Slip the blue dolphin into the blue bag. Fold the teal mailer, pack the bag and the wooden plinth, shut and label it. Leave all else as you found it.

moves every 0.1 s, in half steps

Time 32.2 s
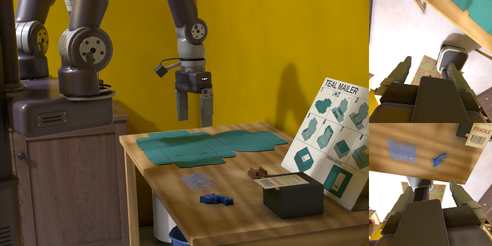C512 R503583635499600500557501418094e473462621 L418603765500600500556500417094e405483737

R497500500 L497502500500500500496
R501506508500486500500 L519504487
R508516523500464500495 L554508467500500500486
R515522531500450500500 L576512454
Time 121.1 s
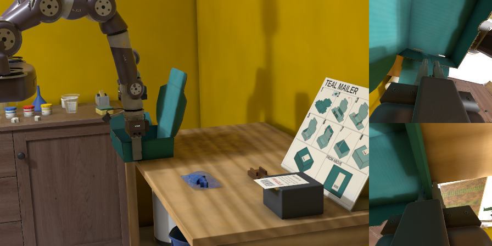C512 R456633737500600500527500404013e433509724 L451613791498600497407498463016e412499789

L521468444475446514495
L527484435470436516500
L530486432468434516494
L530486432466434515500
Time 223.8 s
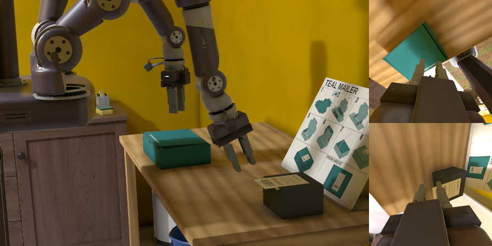C512 R535610620538592509588461528030e488487610 L491592722501600500449500414030e444480707

R538542455512494451500
R526534460512496449500
R513522462515496448500
R497508466516498451500
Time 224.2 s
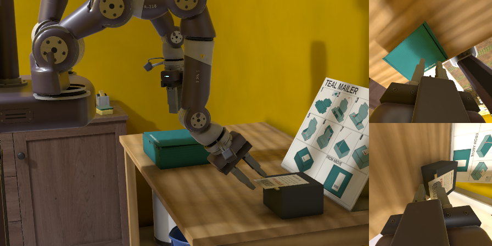C512 R541616611567572519567431525030e495503599 L491592722501600500449500414030e444480707

R486498469516500451500
R479488473518502453500
R472482475517504457500
R469478479515504463500
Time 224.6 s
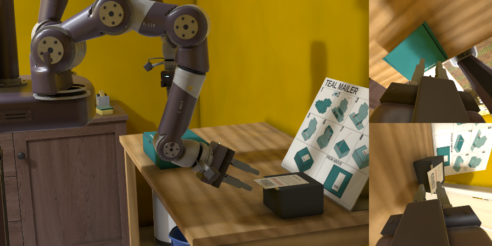C512 R537613606586545524543411515030e496518588 L491592722501600500449500414030e444480707

R468476480513504468500e471546485 Le533524509
R471478483512504474500
R477482487507504481500
R486492492503502488500
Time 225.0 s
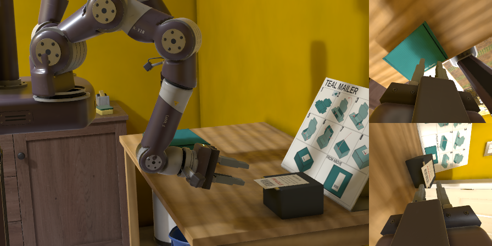C512 R532608603593529524528404507030e490525583 L491592722501600500449500414030e444479707

hold
hold
hold
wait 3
R497504497
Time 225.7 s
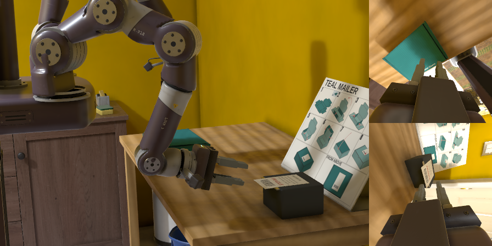C512 R532608603593528524527404507030e490526583 L491592722501600500449500414030e444480707

hold
hold
hold
R526522510
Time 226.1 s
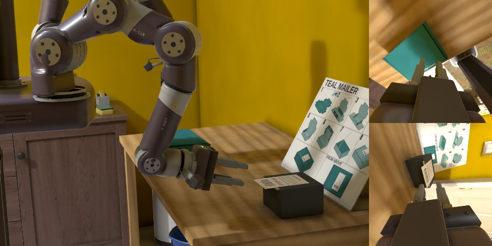C512 R532609603593528524527404507030e490526583 L491592722501600500449500414030e444480707

R556540522502500501500
R557536520
R538520511
R517508505
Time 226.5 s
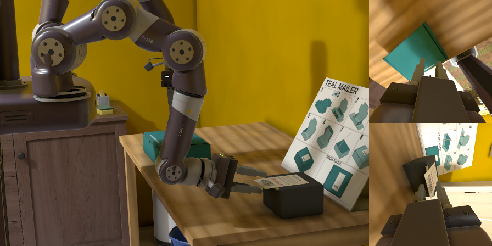C512 R544615607593527524526404506030e493531589 L491592722501600500449500414030e444480707

hold
hold
R497502497500500500470
hold
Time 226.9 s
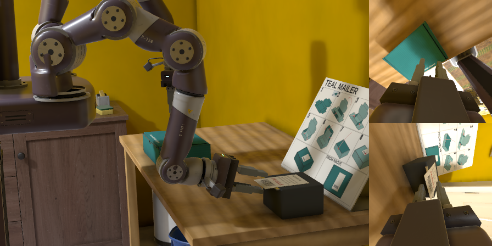C512 R544615607593527524527404506016e493531590 L491592722501600500449500414030e444480707

hold
hold
R494506498499500502500
L497500497
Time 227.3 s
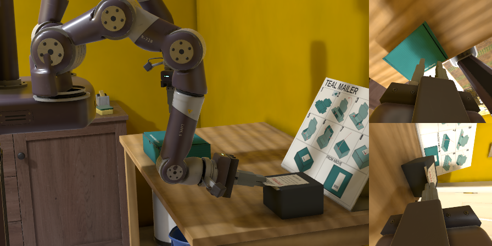C512 R544614607594526524525403507000e493531590 L491592722501600500449500414030e444480707

hold
hold
hold
R488492497
